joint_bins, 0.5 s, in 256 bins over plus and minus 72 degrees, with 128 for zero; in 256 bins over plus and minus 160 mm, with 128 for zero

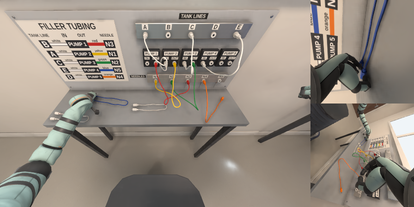R joints -3 76 54 113 150 -114 -23, 345 -440 1149, 45 -12 -88, 26 97 0, 0, tips 15 31 91, 16 48 92, 6 37 63. L joints 25 39 -9 94 22 -70 24, 589 418 864, 25 55 -80, -97 17 -19, 12, tips 14 -23 91, 14 -57 92, 6 -37 63. Torso joints 247. Base. Head 0 43. Camera 137 -1 1369, 64 0 -77, 0 -100 0

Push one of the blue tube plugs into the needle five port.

128 128 127 128 128 128 128 0 128 128 128 128 128 128 128 128 128 128 128 127 127 127 130 128 15 128 124 128 128 132 128 128 128 128 128 128 128 128 128 128
